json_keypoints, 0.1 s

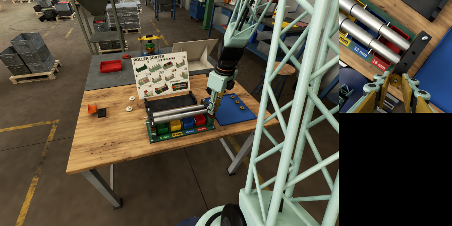R 593 -214 150, 0 0 -100, 46 -89 0, 28. Base. Head -15 45. Camera 59 189 738, 68 -18 -71, -26 -97 0
{"arm": {"points": [592.9, -214.4, 270.4, 581.7, -193.0, 150.4, 603.7, -235.7, 150.4]}, "base": [0.0, 0.0, 0.000], "head": [-0.260, 0.785]}

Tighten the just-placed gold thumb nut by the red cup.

{"arm": {"points": [592.8, -214.4, 270.6, 589.9, -194.4, 150.7, 595.3, -234.2, 150.6]}, "head": [-0.262, 0.785]}
